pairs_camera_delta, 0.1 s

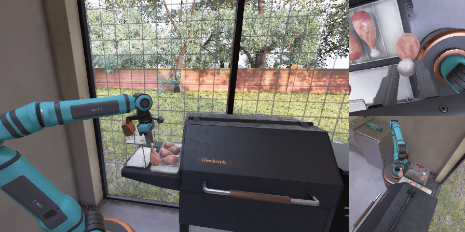R -124 143 810, 14 94 32, -15 34 -93, 26. Base. Camera 1380, 1 -96 -26

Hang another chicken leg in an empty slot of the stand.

position x=-63 y=-4 z=-4 rotation rx=-1.0 ry=-0.4 rz=-0.5 grip=-2 | base forward=+0 left=+0 turn_left=+0.0
